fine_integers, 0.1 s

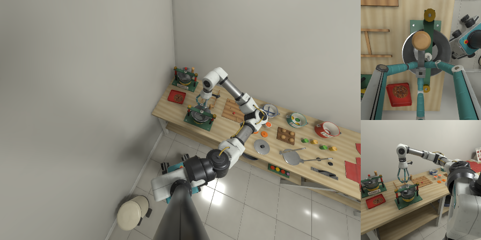R 464 -357 1041, 0 0 -100, -32 95 0, 21, tips 0 -14 200, 12 8 200, -20 11 200. Camera 49 -30 1891, 38 -12 -92, -32 -95 0
46399,-35718,104126,5070,-30978,45,2130,0,-1401,20011,1206,770,19964,-2027,1052,20010

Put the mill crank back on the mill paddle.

44523,-35830,103989,5324,-30914,72,676,0,-217,19607,-269,-38,19403,-443,1,19430
